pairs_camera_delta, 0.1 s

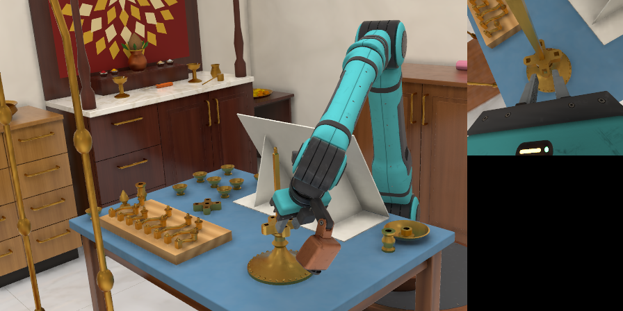R 118 149 1256, -19 60 78, 92 -17 35, 29. Base. Camera 642, -7 -95 -29

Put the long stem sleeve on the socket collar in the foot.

position x=-29 y=-29 z=-24 rotation rx=+1.0 ry=+4.7 rz=+3.4 grip=+27 | base forward=+0 left=+0 turn_left=+0.0
